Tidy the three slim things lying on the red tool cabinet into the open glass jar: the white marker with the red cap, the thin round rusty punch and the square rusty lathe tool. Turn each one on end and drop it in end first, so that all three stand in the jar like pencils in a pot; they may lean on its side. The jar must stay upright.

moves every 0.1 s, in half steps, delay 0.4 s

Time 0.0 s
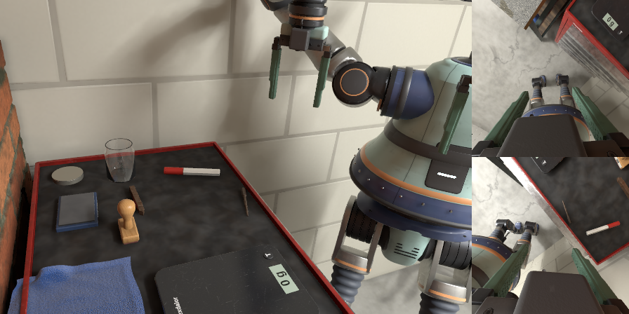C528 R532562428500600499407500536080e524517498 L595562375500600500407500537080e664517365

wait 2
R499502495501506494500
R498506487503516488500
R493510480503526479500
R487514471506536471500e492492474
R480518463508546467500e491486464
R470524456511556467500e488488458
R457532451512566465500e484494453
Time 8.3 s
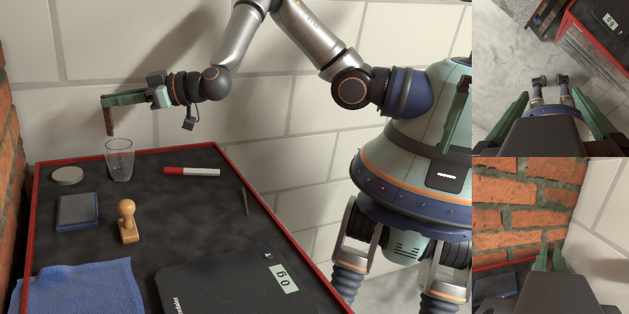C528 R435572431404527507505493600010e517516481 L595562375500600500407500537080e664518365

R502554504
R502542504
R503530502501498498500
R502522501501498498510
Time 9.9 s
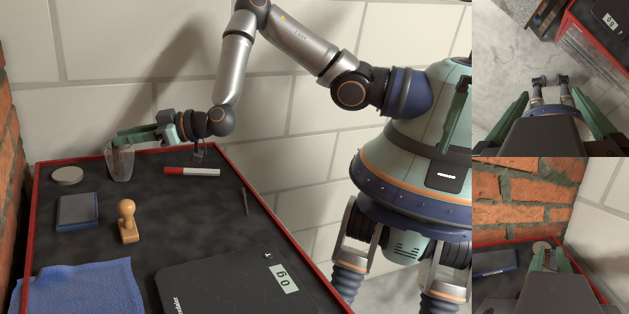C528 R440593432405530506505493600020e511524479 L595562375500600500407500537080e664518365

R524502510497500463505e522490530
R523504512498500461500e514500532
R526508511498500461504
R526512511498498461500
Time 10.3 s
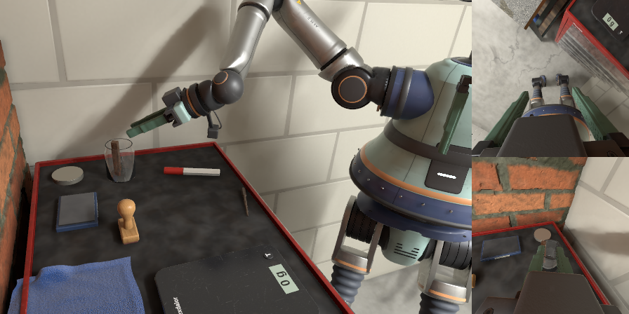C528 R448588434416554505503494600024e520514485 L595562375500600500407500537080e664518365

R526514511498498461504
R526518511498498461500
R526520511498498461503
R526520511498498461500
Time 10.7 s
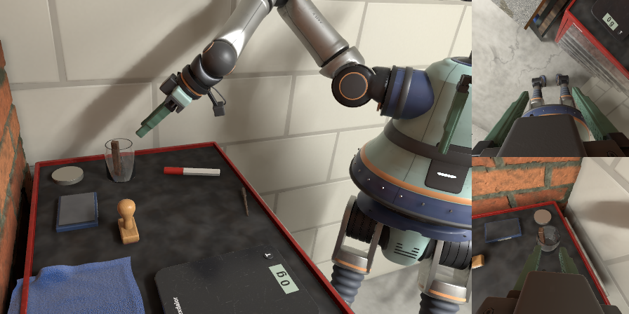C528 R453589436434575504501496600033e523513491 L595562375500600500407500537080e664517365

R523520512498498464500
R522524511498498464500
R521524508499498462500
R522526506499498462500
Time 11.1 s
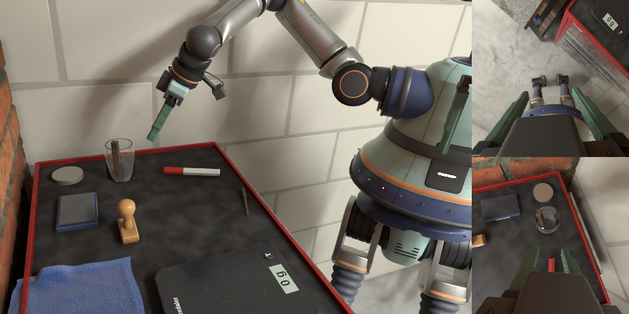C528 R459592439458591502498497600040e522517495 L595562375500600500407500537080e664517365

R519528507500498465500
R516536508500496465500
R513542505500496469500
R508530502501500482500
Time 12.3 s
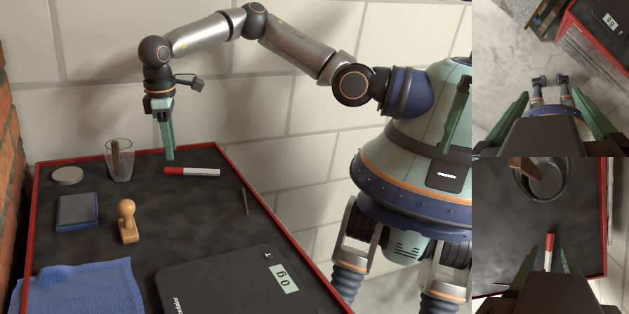C528 R467605442512599501494500600040e510534492 L595562375500600500407500537080e664517365

R500528500
R500518500
R500510500
hold
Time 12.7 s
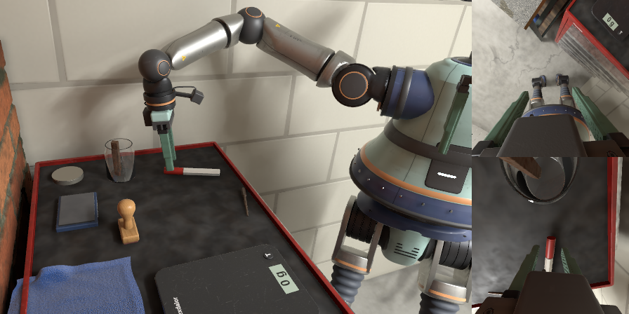C528 R467613442512599501494500600040e508537491 L595562375500600500407500537080e664517365

hold
R500498500500498500460
hold
hold
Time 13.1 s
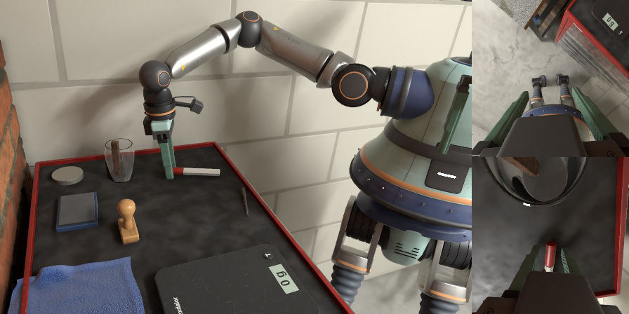C528 R467618442512599501494500600040e508539491 L595562375500600500407500537080e664517365

hold
hold
hold
hold
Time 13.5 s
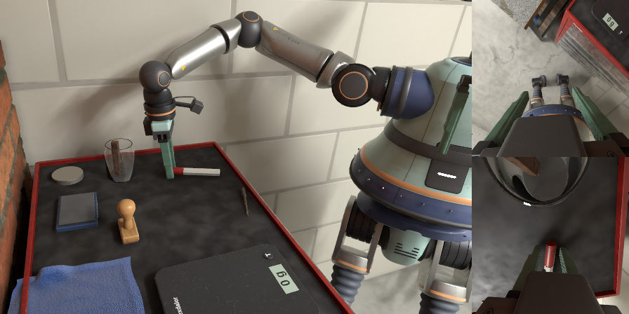C528 R467618442512599501493500600029e508539491 L595562375500600500407500537080e664517365

hold
R496470500499502509500
R492440502499504518500
R488426504499506525500
R484428507499508532500
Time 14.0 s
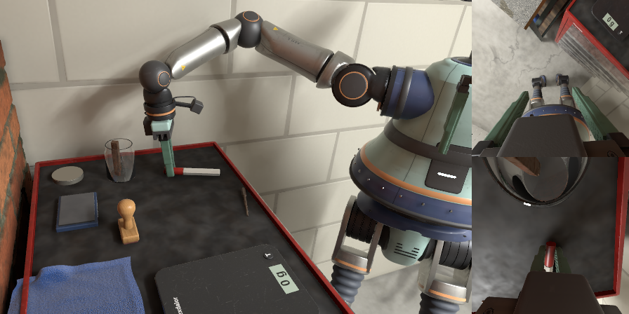C528 R467618442512599501493500600017e508539491 L595562375500600500407500537080e664517365

R481430508500508535500
R480434509500508535500e547442512
R479436508502510536500e545446506
R475438506502510536500
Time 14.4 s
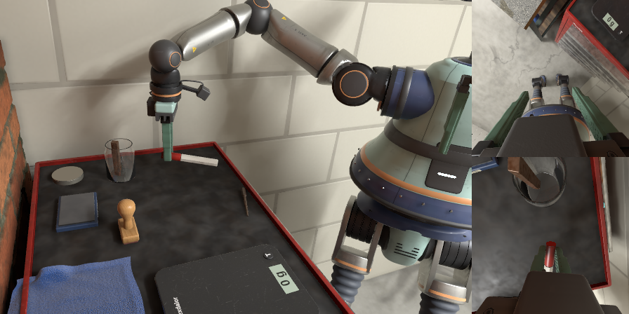C528 R465606443497600500497500600017e512531494 L595562375500600500407500537080e664517365

R472440504502510536500e533468503
R472442504503510537500e521486508
R470446503504510535500e508502514
R468448502504510535500e497512512
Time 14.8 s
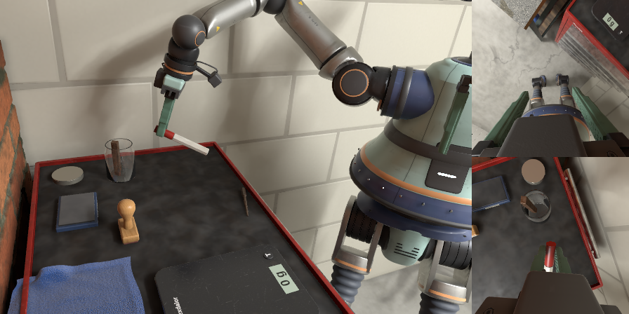C528 R461591444470595501504500600017e522518497 L595562375500600500407500537080e664517365

R467454501504510535500e494510506
R465456500506510536500e496496491
R466460498509510536500e494492483
R467464497509510536500e484504484
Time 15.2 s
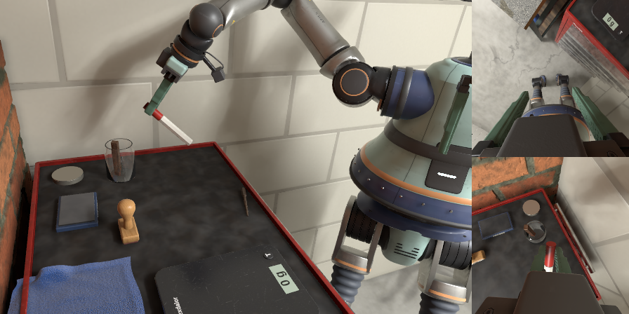C528 R455580445449586505510500599017e527515499 L595562375500600500407500537080e664518365

R467468492508510537500e482506480
R469470493508510537500e483498471
R473476491509508536500
R476480490510508534500
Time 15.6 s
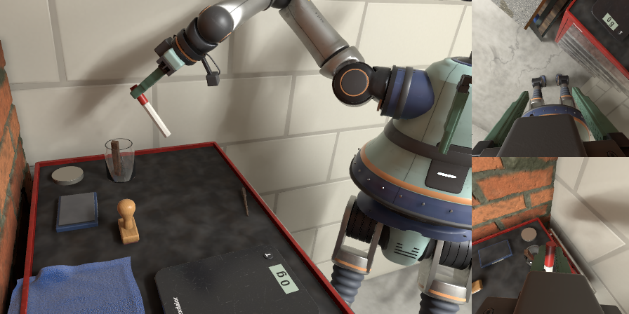C528 R447569445426566514519500598017e526515497 L595562375500600500407500537080e664517365

R480486490512510535500
R484490488512510535500
R488500486512510535500
R489508487512508531500e475510436
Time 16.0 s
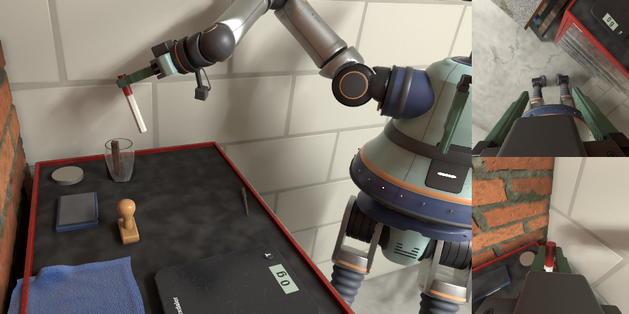C528 R441564443413543523526500597017e522515491 L595562375500600500407500537080e664517365

R493508491508504519500e486504457
hold
hold
hold
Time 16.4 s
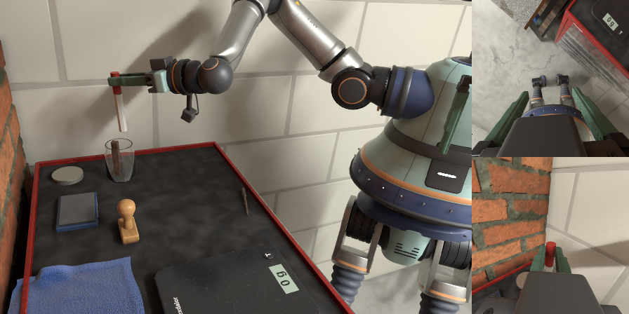C528 R437563440407518533533500594017e516516480 L595562375500600500407500537080e664517365

hold
R501514498
R502528497
R500544496499500502500
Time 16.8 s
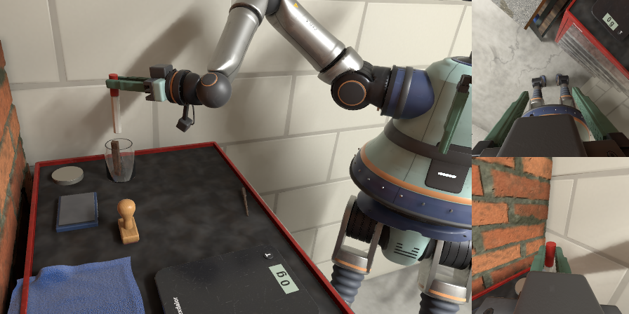C528 R437563440407512534534500594017e515517474 L595562375500600500407500537080e664517365

R499558497
R500566500
R500566500
R500556500
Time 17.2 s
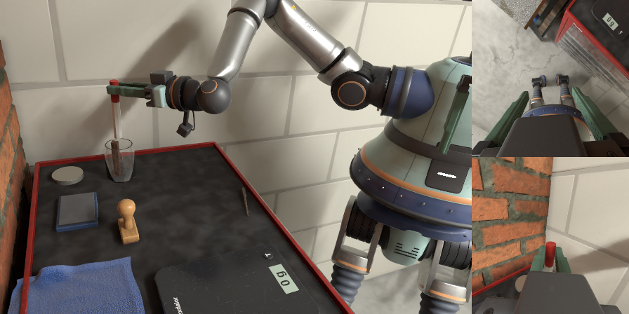C528 R437566439407512534534500594017e513518473 L595562375500600500407500537080e664517365

R500546500
R500532500
R500522500500500500510
R500512500
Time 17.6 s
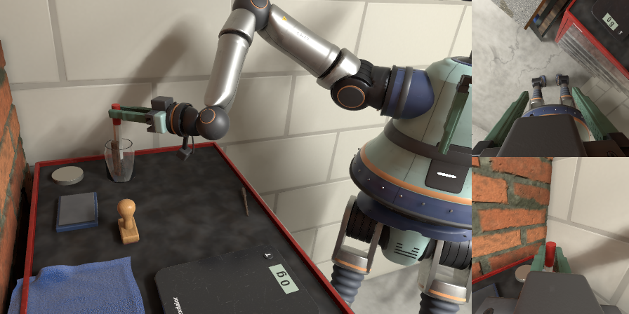C528 R437581439407512534535501594017e508525469 L595562375500600500407500537080e664517365

hold
hold
hold
hold
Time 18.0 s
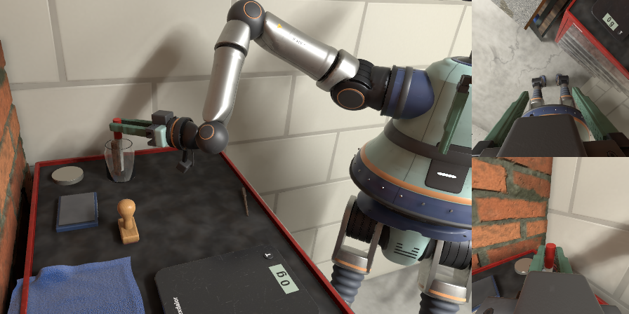C528 R437587439407512534535501594019e506530467 L595562375500600500407500537080e664517365

R523486488499502497500
R547474479498504492500
R561476476493510484500
R564482475488518477500
R557490476488524474500
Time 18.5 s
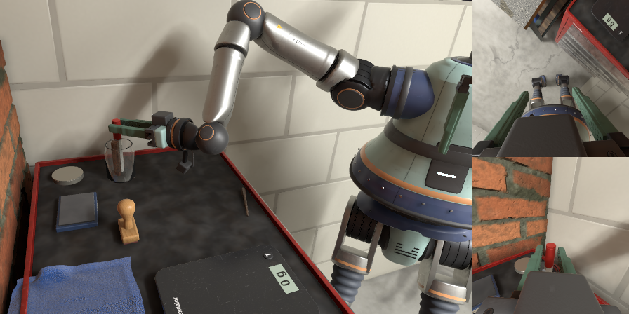C528 R438588439407512535535500594027e506530467 L595562375500600500407500537080e664517365

R554494476486526473500e512480472
R553500478485526475500e513478471
R556502477484524476500e513480471
R557506476481524477500e510488476
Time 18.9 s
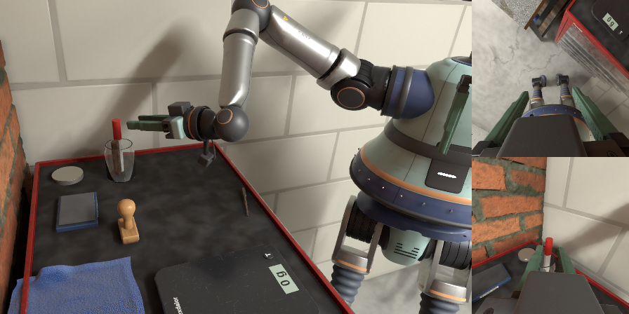C528 R451583434413527542544501590027e508525467 L595562375500600500407500537080e664517365

R558508474481526477503
R559510475480526479500
R560512473480524479500
R560516473479524480500
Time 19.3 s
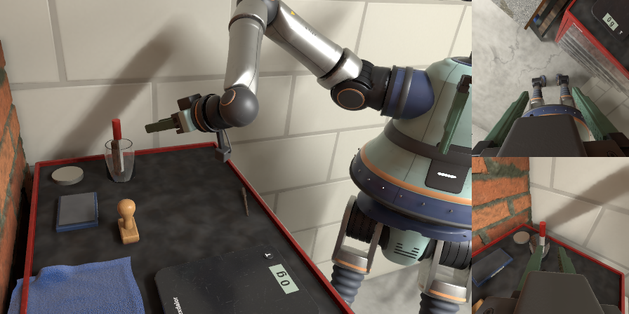C528 R463582429429547553560500580027e510521461 L595562375500600500407500537080e664517365

R559518475478524482500
R559520475477524484500
R560520473475526483500
R559522475474526485500
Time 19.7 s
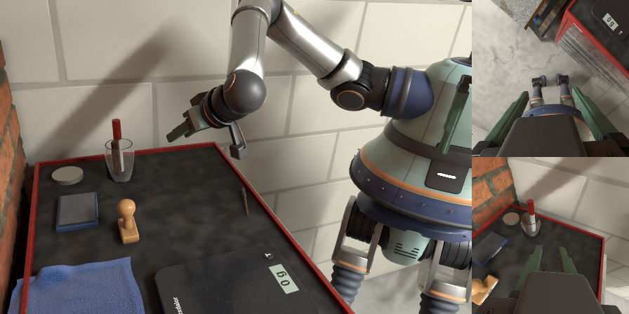C528 R476585423449565556574500567030e511521457 L595562375500600500407500537080e664518365

R557526476474524485500
R554528476475524487500
R554528476474524489500
R550528479473524491500
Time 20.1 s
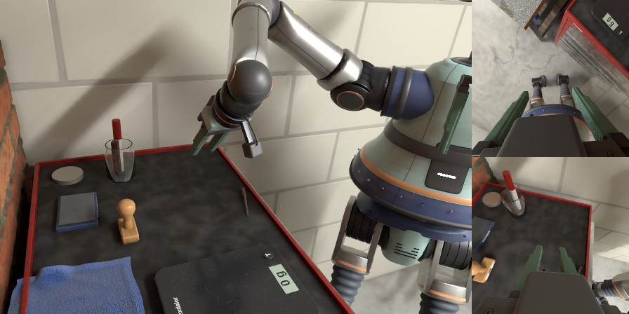C528 R489589418469580551585501552030e511521455 L595562375500600500407500537080e664518365

R545528480471524490500e483524532
R539528481472524492500e483528536
R535532484474524493500
R533540485474522496500
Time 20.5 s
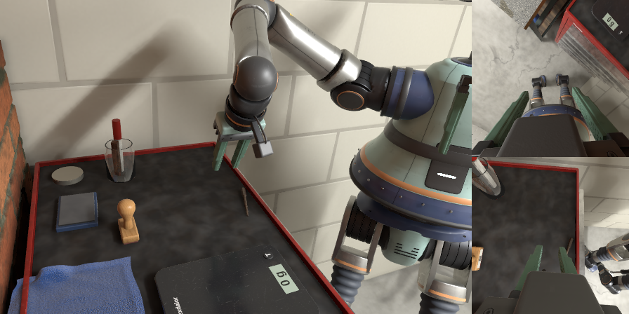C528 R501595413485591538594501535030e510523458 L595562375500600500407500537080e664518365

R528544489476520497500
R517530494485512498500
hold
hold
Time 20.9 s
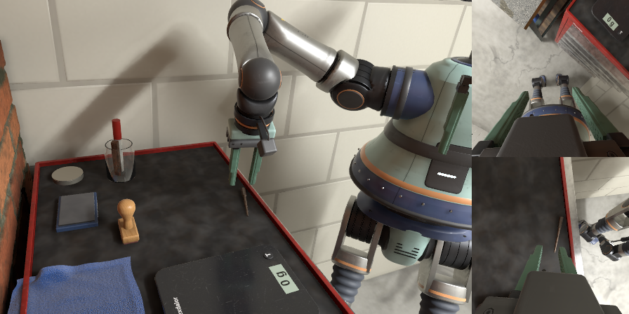C528 R510601409496598521598500518030e506529465 L595562375500600500407500537080e664518365

hold
R501526503
R500552504
R500554504
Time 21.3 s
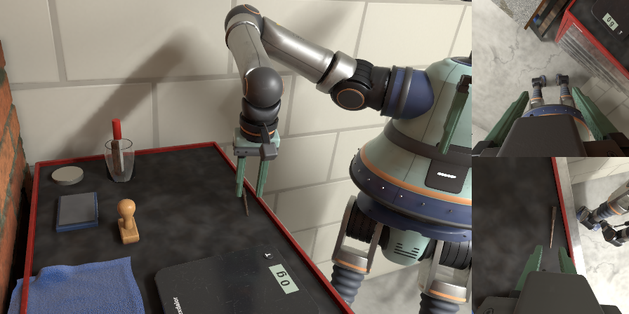C528 R513606408498599512599500510030e505533470 L595562375500600500407500537080e664517365

R501542503
R502530501
R500520500
R500510500
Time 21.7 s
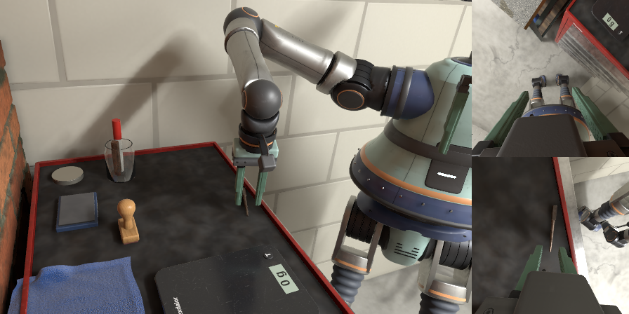C528 R513613408499599512599500510030e504534469 L595562375500600500407500537080e664517365

hold
R498508499500500500471
hold
R497508501
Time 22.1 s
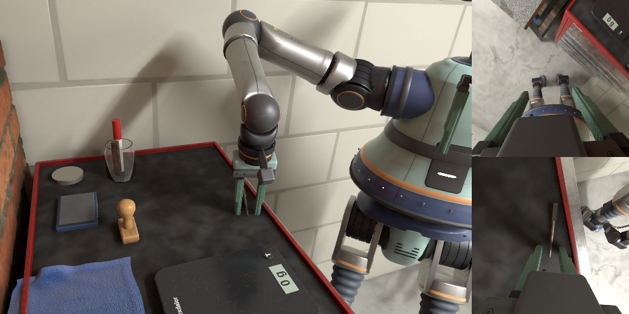C528 R514618408499599512599500511029e503536468 L595561375500600500407500537080e664517365

hold
hold
hold
hold
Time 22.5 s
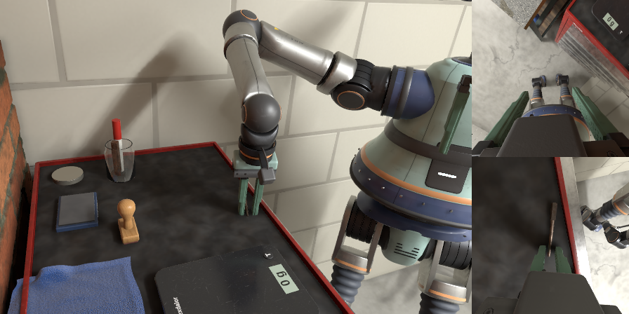C528 R514618408499599512599500511017e503536468 L596562375500600500407500537080e664517365

hold
R487480502
R472450504
R452430506
R435430508498502499500e501508526
R426438507489510498500
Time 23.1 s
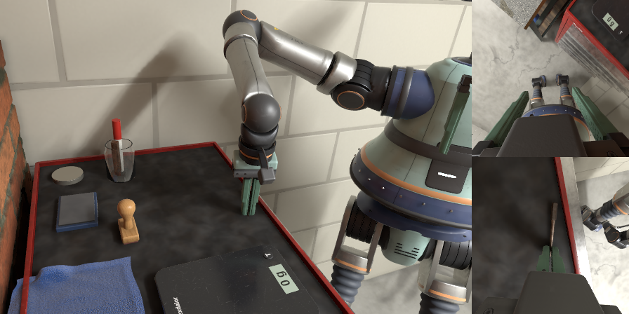C528 R514618408499599511599500511004e503536468 L595562375500600500407500537080e664517365

R426448507482518499500
R437460509478524501500
R445470507477528503500
R449476507479530504500
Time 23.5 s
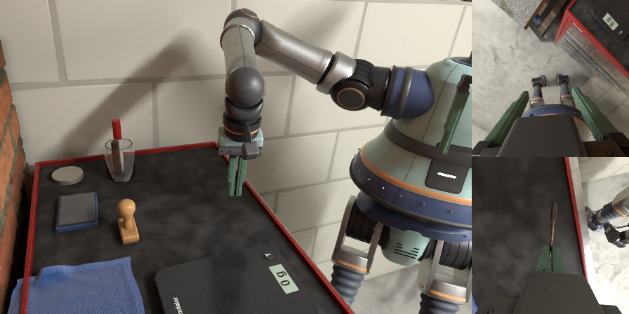C528 R506607409498599511599500510004e504536473 L595562375500600500407500537080e664518365

R450476510482532503500
R452478511483532506500
R453478512483532506500
R454480514483532506500
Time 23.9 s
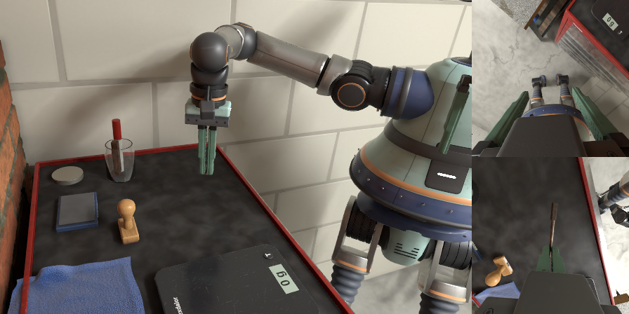C528 R489596410500600494600500493004e503546483 L595562375500600500407500537080e664518365

R453480516483532509500
R455480517484532511500e504550500
R456480518484532511500
R458482519486532512500
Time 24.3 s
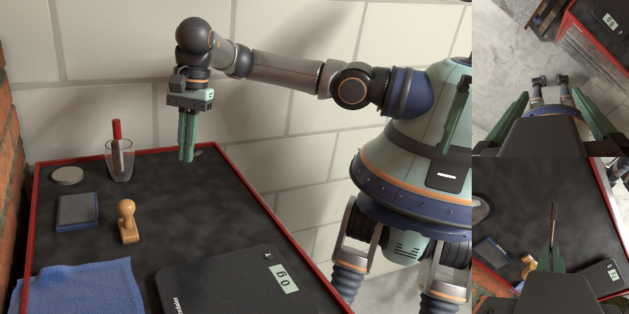C528 R478590412494598480595500469004e502560487 L595562375500600500407500537080e664518365

R461482519486532512500
R460482520487532513500
R462482521487532513500
R464484521486530515500
